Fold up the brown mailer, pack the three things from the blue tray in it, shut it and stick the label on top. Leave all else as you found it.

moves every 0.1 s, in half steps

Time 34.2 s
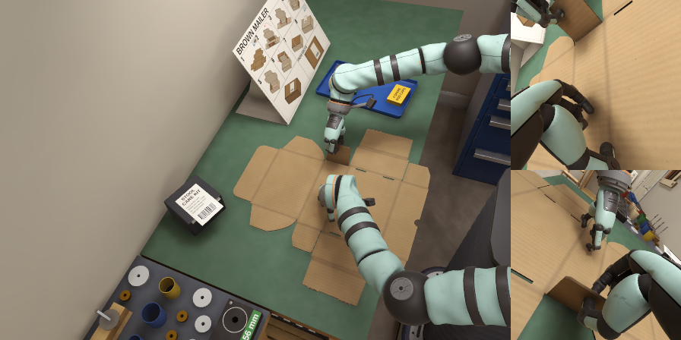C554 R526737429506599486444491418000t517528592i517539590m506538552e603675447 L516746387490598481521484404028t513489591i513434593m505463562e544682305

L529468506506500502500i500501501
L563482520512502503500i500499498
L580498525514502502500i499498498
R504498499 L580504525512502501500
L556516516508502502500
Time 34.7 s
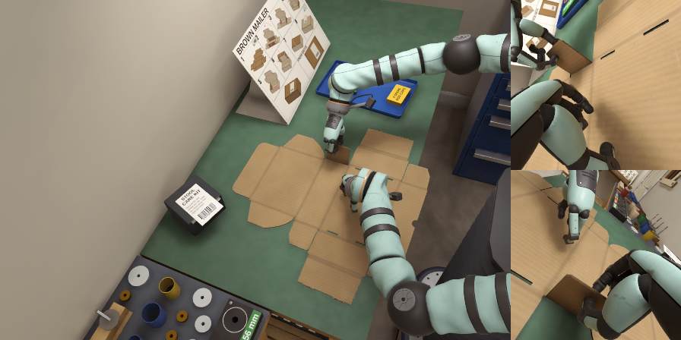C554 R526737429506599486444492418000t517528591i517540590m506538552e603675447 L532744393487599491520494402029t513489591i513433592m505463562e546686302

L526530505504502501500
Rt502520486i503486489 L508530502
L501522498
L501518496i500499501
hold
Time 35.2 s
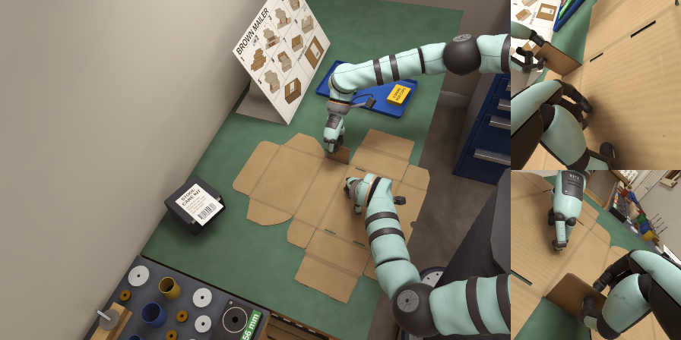C554 R526737429506599486444492418000t517528591i517539590m506538552e602675447 L534749394486599494519497402028t513489590i513433589m505463562e548690303

Li499498503
hold
Li499498504
Li499497504
Li499497505
R513490499503506503500t502520487
R528480496510514509500e559488569 Lt500499500i499496505
R541478489513514514500
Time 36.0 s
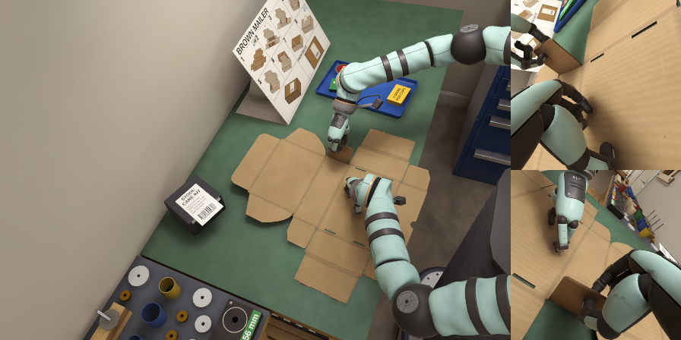C554 R529735429501600491439493421000t517528592i517540591m506538552e609674454 L534749395487599495519497402027t513489591i513434590m505463562e548690302

R545480482513508514500 Li499495505
R543484475515504513500t503519487i504485487 Li498494506
R539490472515502513500 Li498492506
R538500469515500515500 Lt500501500i498490506
R540510470517500515500 Li498489506
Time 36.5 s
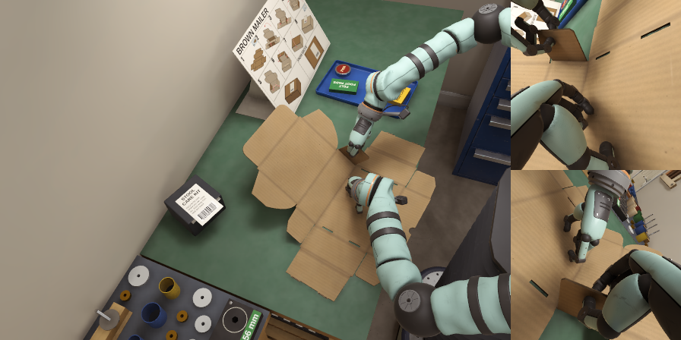C554 R538733424488599504438495422000t517529592i516540591m506538552e621669466 L535748395487599495518497402026t513489591i514436590m505463562e549690302

R539520472516500517500 Li497488505
R535530472514500516500 Li497488505
R530538475510500515500 Li497487505
R525544478508500517500
R514538487505500512500t501520488i503486489 Li497488504
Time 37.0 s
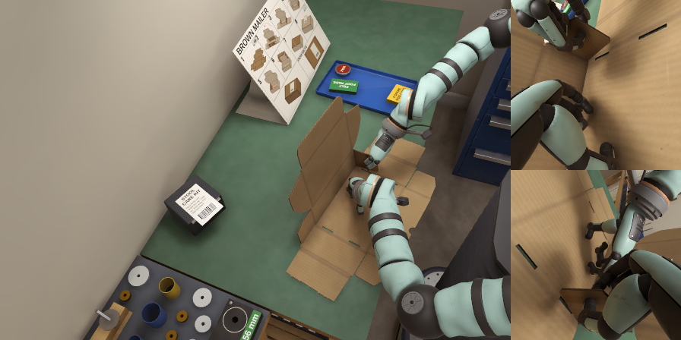C554 R548739416470594517439494421000t515527591i517538590m506538550e629675468 L535748394486599495518498402028t513489591i513433591m505463562e549690302

Li498488504
Li498488504
R492516506
hold
R496510505
R499502502500498500500 Li498487503
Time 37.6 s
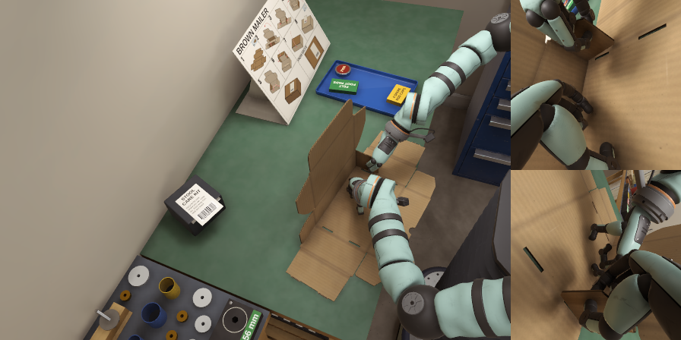C554 R549739416469593518439494421000t514527591i517538590m506538550e631677467 L535748394486599495518498402028t513489591i513433591m505463562e549690302

R499500502500494500500
R495500503498490499500e490478506
R492500506498486499500
R487502511500482500500 Li497485504
R484504512500478500500
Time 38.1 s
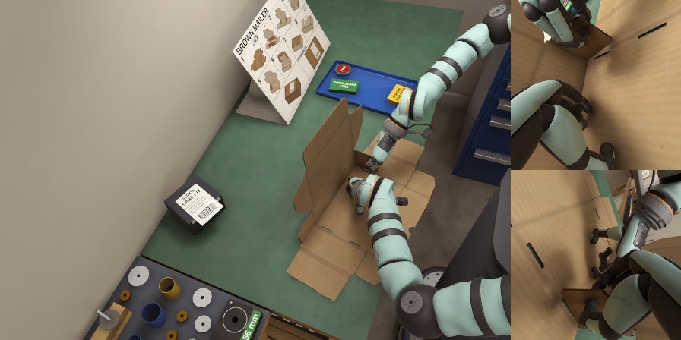C554 R548739416466593515448495415000t514527592i517538590m506539550e628671469 L535748394486599495519498402029t513489591i513432591m505463562e549690302

R484504514498478499500
R484504514498482499500
R484504512500488500500 Li498491504
R488506507500492500500e490496497 Li498493504
Li498494504
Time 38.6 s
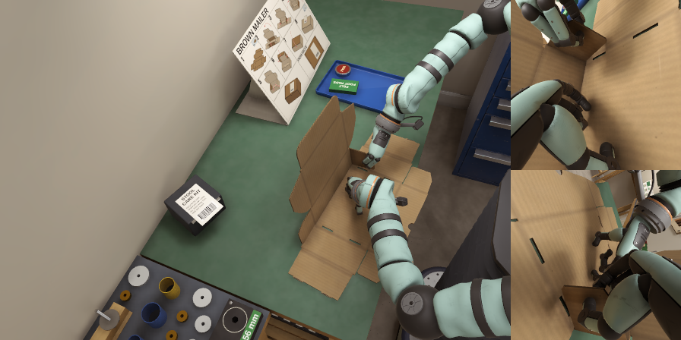C554 R546738418465593510460495409000t515527591i517539590m506539551e623664469 L534748394486599495519498402031t513489591i512427592m505463562e549690302

Li499496504
Ri503486487m500499502 Li499497503
Li499497503
Li499498503 B500501499
R493510502498496499500 L499520498494498498500i499499503 B501503497
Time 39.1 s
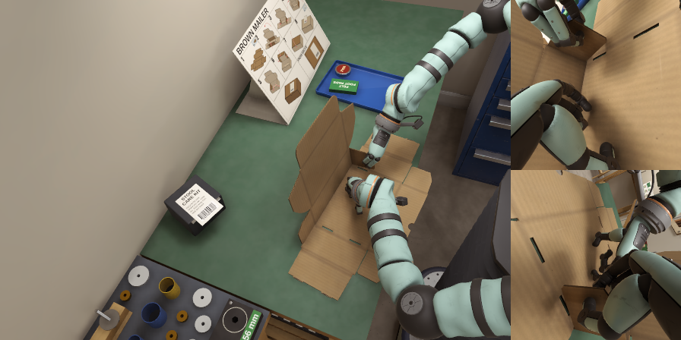C554 R546738418465593510460495408000t516527591i517539590m506539551e623664469 L534748394486599495519498402031t513489591i512428592m505463562e548690302

L499520496i499499503 B502505493
R492510500500496500500 L500520494492496498500i499500503 B502507490
R492510500500494500500 L502520492492496498500i499500503 B503510488
R494510500500492500500 L504520493492496498500i500500503 B504512486
R492510500498492499500 L505520491494494498500i500501503 B504513484
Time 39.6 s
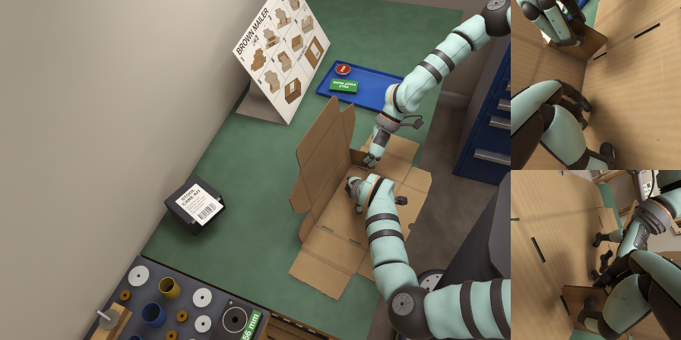C554 R546738419465593510460495408000t516527591i517539590m506539550e625665466 L534748394486599495520498402030t513489591i512429592m505463562e544691302

R492510500498492499500 L505520491494494498500i500502503 B504513483
R494510500500492500500 L505520491492494498500 B505514482
R494510500500492500500 L507520491492494498500i500503502 B505514483
R494510500498492499500 L505520491494494498500i500503502 B505514483
R494510500498492499500 L505520491494494498500i500504502 B504513484
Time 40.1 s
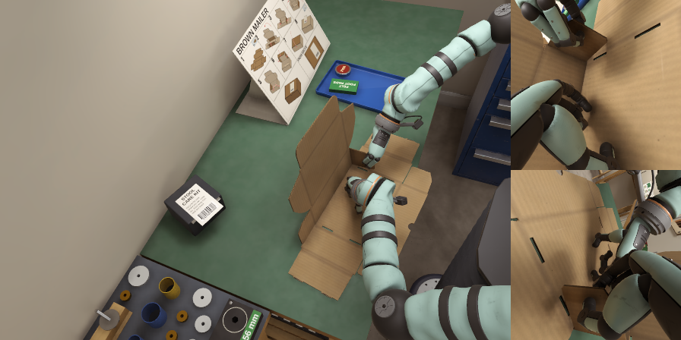C554 R546738418465593510460495408000t516527591i517539590m506539550e628666460 L534748395486599496519499402030t513489591i513430591m505463562e538693301

R494510500498494499500 L505518491492494498500 B504511486
R494510500500494500500 L503518490492496498500i500505502 B503509488
R493510502500494500500 L502518492494498498500 B502507491
L502518492494498498500 B502505494
Li500506503 B501503496
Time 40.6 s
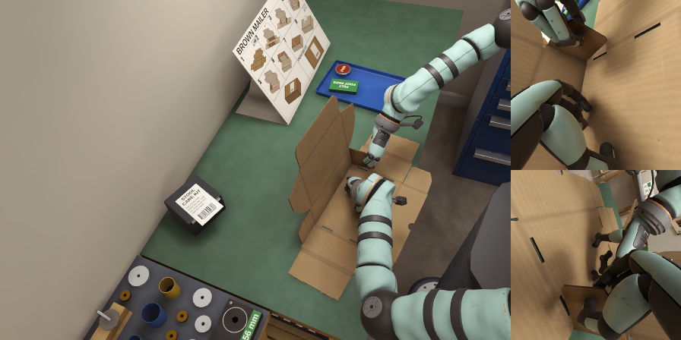C554 R545738418465593510460495408000t516527591i517539590m506539550e630667457 L534748395486599496519498402030t513489591i513430591m505463562e533695302

hold
Li501507502
hold
Li501508502
hold
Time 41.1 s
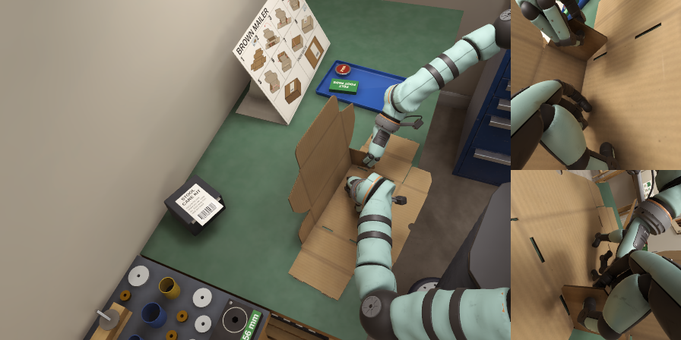C554 R546738419465593510460495409000t516527591i517539590m506539550e630667457 L534748395486599495520498402030t513489591i513431591m505463562e533695302

Li501508502
hold
Li501508502
hold
Li501509502
R496498501499508498500t501511495i502493495m500500501 L496500501500500500500
R495494503496520491500t500499500i500499500
R493490504493530488500i500501500 L497502497i501504500
R495488505492536485500t500498500i500502501 Li500501500
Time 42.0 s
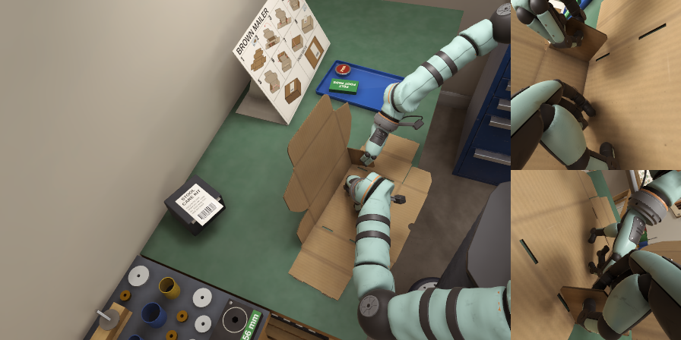C554 R545737420472595512447495415000t515526591i517539590m506539551e628663458 L533748396487599496520499402026t513489591i514439592m505463562e533695302

R495488505490530485500t501498500i500503501 Li500498500
R493486509489520488500t500497499i499503501 Li499497500
R486488519486512490500t499493499i498513501m500500503 Li499495500
R477486529482504491500t498488498i498517500m500499505 Li499495500
R475480530477500493500t498485500i498520500m500496509 L499486498i499495500
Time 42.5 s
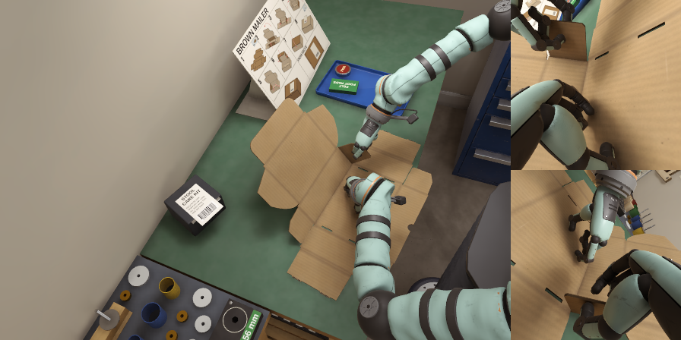C554 R542734423485599506433494426010t515520591i515548592m506539553e626662457 L534748395486599496520499402027t513489591i513437591m505463562e533695301

R476474526477498500500t498488503i498517500m500499506 L497460497500502500500i499495500
R487468515484498499500t499494502m500500505 L486450490506508502500i500498500
R504460495495500495500t499500500m500501503 L468464474516514502500
R514464473508500488500t500503498e488448507 L452478464522520504500
R524480453516500480500 L447484458524526505500
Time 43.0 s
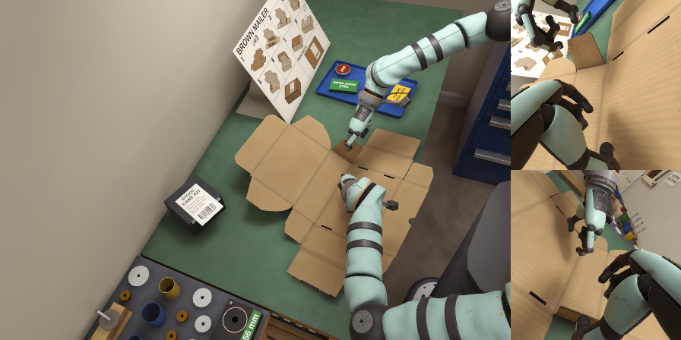C554 R540726426491599494433490426031t513509591i513568592m506537562e625659457 L527739391484599507509508401029t513489591i513432592m505463562e528690292

R529494442522500475500t500502499 L446488458524526505500
R528504437522500475500 L445490459524526505500
R518512443516500482500 L452488465522522504500
R504522455507500491500 L463490475518518503500
R496528462501500496500 L474492482516516502500
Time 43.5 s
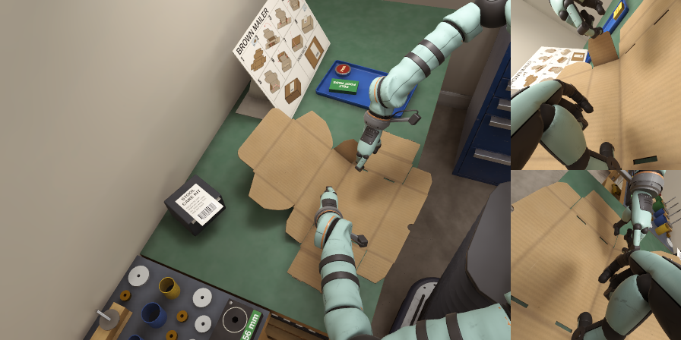C554 R545728411509599510433513427029t513511590i513568592m506537562e614649453 L513737382484594530486528405029t513489591i513432592m505463562e521677278

R493530465 L481492486514514502500
R494536471 L472492480514512502500
R498548479 L456488471515512504500e470370577
R501556484 L459486470513516504500
R499554489 L461490468516520502500
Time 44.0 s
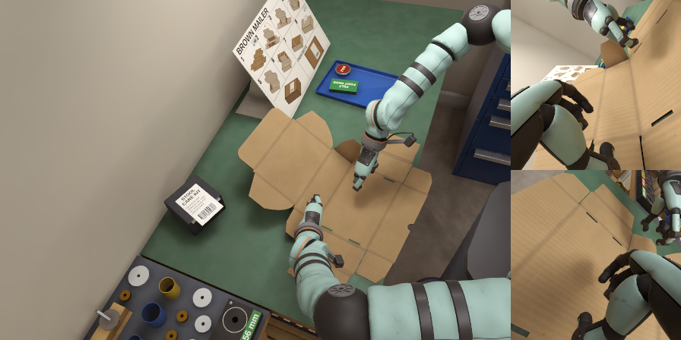C554 R544741404510599510433514427029t513511590i513568592m506537562e608657448 L503734376486588546473541413029t513489591i513432592m505463562e513651289

R500548494e488532484 L454490464522524504500
R503536497e491524487 L449496467522524504500
R502524499502500501500e496520491 L451510474520522504500
R504518501 L459532492513516504500
L467560514506506502500
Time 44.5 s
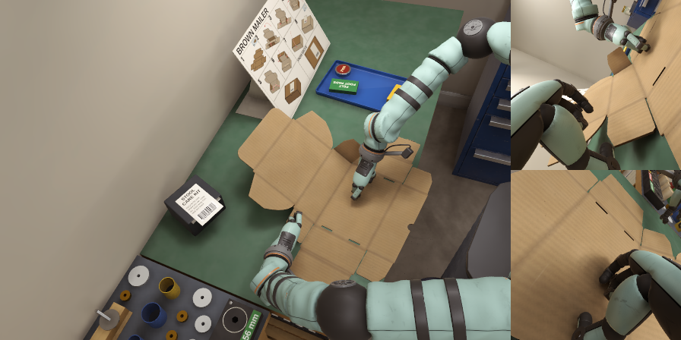C554 R543749403509599510433513427027t513511590i514565589m506537562e607662446 L490737369494578563455554429029t513489591i513432592m505463562e515660295

Ri499504504 L480550519502500501500
Ri499505504 L495520511
Ri498505505 L501502504
Ri498506505
Ri498506506
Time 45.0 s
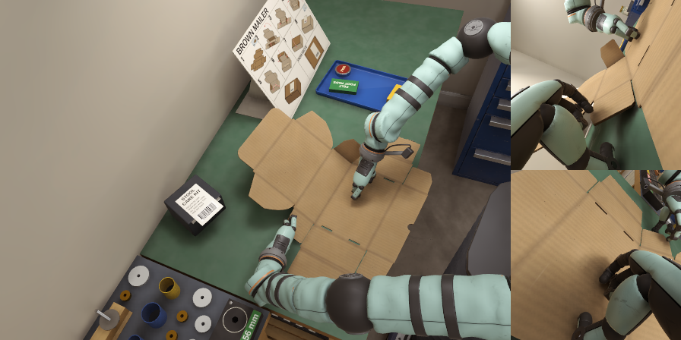C554 R543749403508599509433512427028t513511590i514565589m506537562e607662446 L487743372494577563454554430029t513489591i513432592m505463562e519670300

Ri498507506 L510498515502498499500
Ri498508506 L524498534502494499500
Ri498509506 L532492532502492499500
Ri498510506 L534484518502494499500
Ri498510506 L537476502e486464477
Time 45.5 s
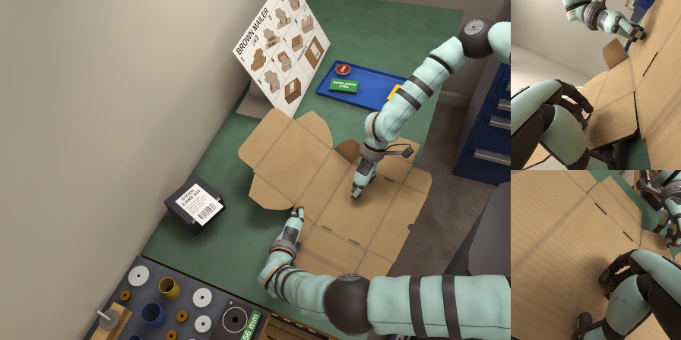C554 R543748403508599509433512427028t513511590i513565590m506537562e607662446 L493742377492576565458556429029t513489591i513432592m505463562e517667299

Ri498511506 L543470489e484456468
L546468490498502501500
Ri498512506 L547466503493504502500
Ri498513505 L544470521484504504500t501499500
Ri498514505 L540478536477500508500
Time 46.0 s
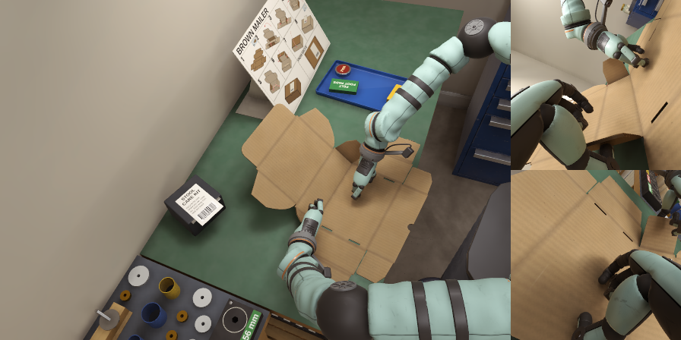C554 R543748403508599509433512427028t513511590i513565591m506537562e607662446 L505734378491579560456551426029t512489591i513432592m505463562e514655293

L533486545477498508500
L527494551484498506500
Ri498514505 L518500553491498504500
L511504549
Ri498514505 L501500517
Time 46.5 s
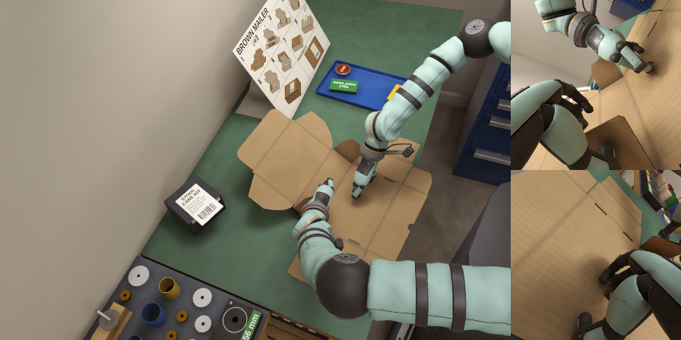C554 R543748403508599509433512427028t513511590i513566590m506537562e607662446 L511734391486586549455538419029t513489591i513432592m505463562e515652302

L491490474502500499500
L479490450507502498500e494484471
Ri497514505 L467498447512504495500e496496476
L465496448517504492500
L469490448519502491500
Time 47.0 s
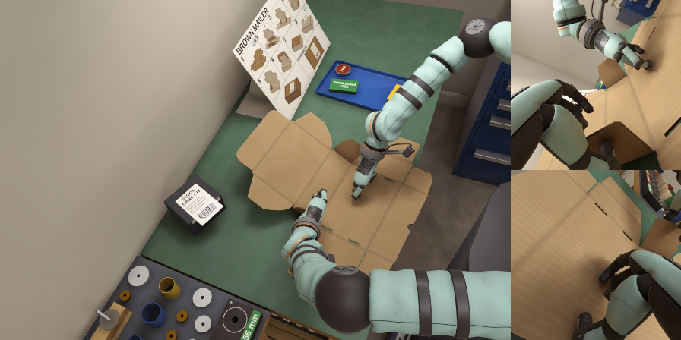C554 R543748403508599509433512427028t513511590i513566590m506537562e607662446 L506732380490582556455547424028t513489591i513432592m505463562e514651295

Ri497515504 L496488449513498489500
L529492448504494487500
L557496452495492482500
L575502455487490480500e502486451
L583504455483488479500e504490449
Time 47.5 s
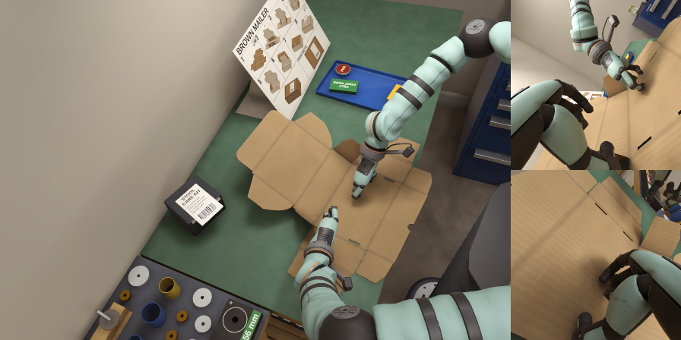C554 R543748403508599509433512427028t513511590i513567590m506537562e607662446 L516731366497582557467553422028t513489591i513432592m505463562e514650280

L587504456484486477500e508504448
L588508462488488478500e512520451
L588512469491490481500e514534458
Ri498515504 L589518479498490487500e513544468
L594522491504492493500
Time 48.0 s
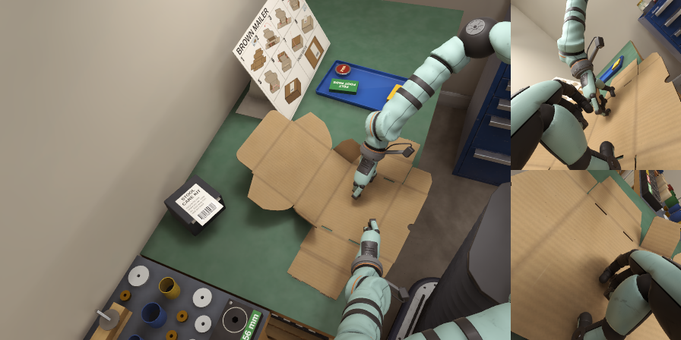C554 R543748403508599509433512427028t513511590i513567590m506537562e607662446 L541734357506587549487550414028t513489591i513432592m505463562e517657267

L593526501510492494500
L591528507511492497500
L565520506509494498500
L525506501
hold
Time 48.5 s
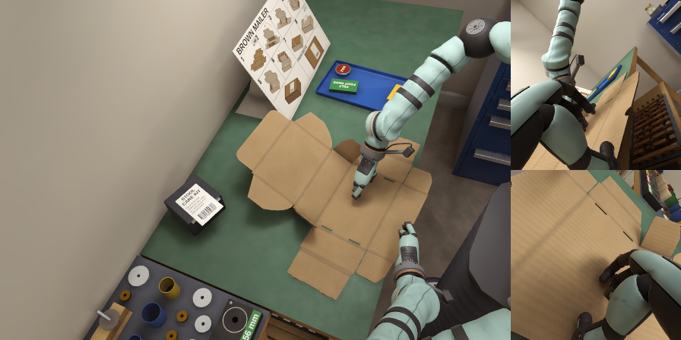C554 R543748403508599509433512427029t513511590i513567590m506537562e607662446 L560740358505583556493556417028t513489591i513432592m505463562e521672268

L498498501
hold
hold
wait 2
L498500501
hold
